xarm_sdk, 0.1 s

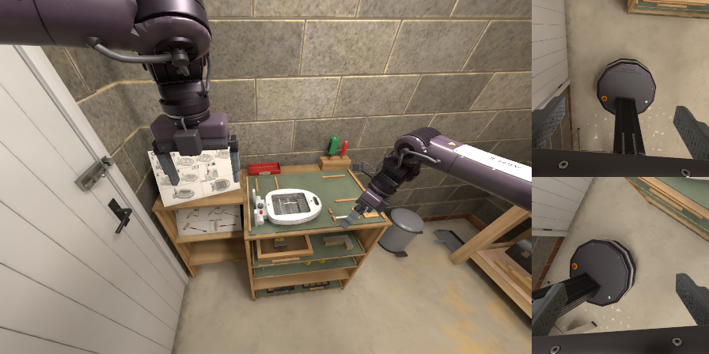R 492 -316 276, -5 40 -91, 62 -70 -34, 110. L 436 87 525, 0 0 -100, 0 -100 0, 110. Base. Head -5 39. Camera 142 -9 760, 77 -6 -64, -8 -100 0
right.set_servo_cartesian([492.4, -315.9, 275.7, -159.3, -12.4, 37.1])
right.set_gripper_position(850)
left.set_servo_cartesian([435.6, 86.8, 524.9, -179.9, 0.2, 0.0])
left.set_gripper_position(850)
base.move(0.0, 0.0, 0.0)
head.move(-4.9, 39.4)

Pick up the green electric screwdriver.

right.set_servo_cartesian([504.7, -319.6, 280.1, -165.7, -9.5, 43.8])
left.set_servo_cartesian([435.6, 86.6, 525.4, -179.9, 0.1, 0.0])
